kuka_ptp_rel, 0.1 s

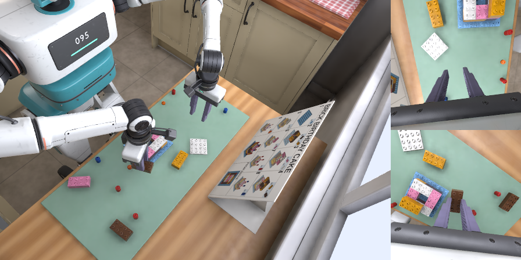R joints 114 28 -114 99 -71 75 44, 457 -117 96, 0 0 -100, 35 -94 0, 24. L joints 110 33 -113 93 -73 78 -33, 488 159 87, -1 -1 -100, -100 -3 1, 40. Torso joints 274. Base. Camera 723 -365 866, -22 50 -84, 82 56 12

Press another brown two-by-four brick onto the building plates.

R: PTP_REL {A1 0.11, A2 -2.43, A3 0.54, A4 -0.63, A5 1.03, A6 0.12, A7 4.45}
R: GRIP(0.0)
L: PTP_REL {A1 -1.48, A2 -2.28, A3 0.23, A4 -6.29, A5 0.10, A6 0.63, A7 -2.56}
